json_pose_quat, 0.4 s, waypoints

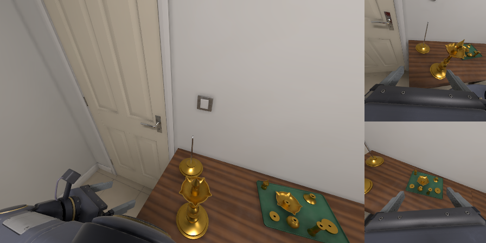R 327 -356 1202, 77 14 -62, 38 -89 26, 110. L 185 317 1167, 78 -21 -59, -18 -98 11, 110. Base. Head 24 35. Camera 52 41 1607, 75 33 -57, 41 -91 0
{"right": {"position": [0.327, -0.356, 1.202], "rotation": [0.032, 0.871, 0.232, 0.432], "gripper": 0.110}, "left": {"position": [0.185, 0.317, 1.167], "rotation": [0.091, 0.890, -0.057, 0.443], "gripper": 0.110}, "base": [0.000, 0.000, 0.000], "head": [0.421, 0.605]}

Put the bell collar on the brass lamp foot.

{"right": {"position": [0.326, -0.360, 1.201], "rotation": [0.031, 0.871, 0.231, 0.433]}, "left": {"position": [0.184, 0.314, 1.168], "rotation": [0.089, 0.890, -0.058, 0.443]}, "base": [0.005, 0.019, 0.021]}
